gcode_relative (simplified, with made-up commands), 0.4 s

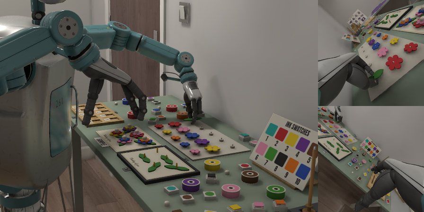R 361 -324 263, 0 0 -100, 86 50 0, 96, tips 15 -12 123, 21 106 124, 4 106 125. L 508 451 30, 2 -3 -100, -49 87 -4, 5, tips 15 -32 124, 15 -60 126, 6 -44 73. Base. Camera 562 -1302 564, -10 96 -27, 99 10 0

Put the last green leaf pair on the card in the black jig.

T2 G91 G1 X-13.3 Y-42.6 Z28.9 A0.1 B0.0 C7.3 S1.6
